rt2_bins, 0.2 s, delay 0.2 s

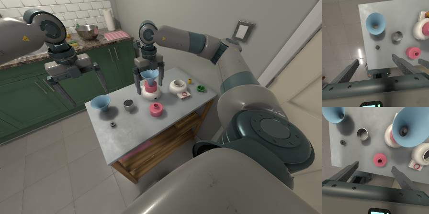R 536 -306 216, -3 7 -100, -2 -100 -7, 128. L 594 -31 267, 0 0 -100, 0 -100 0, 128. Base. Camera 117 -50 614, 51 -41 -76, -62 -79 0

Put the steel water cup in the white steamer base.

0 130 131 131 124 125 129 0 128 128 128 128 128 128 0 128 128 128
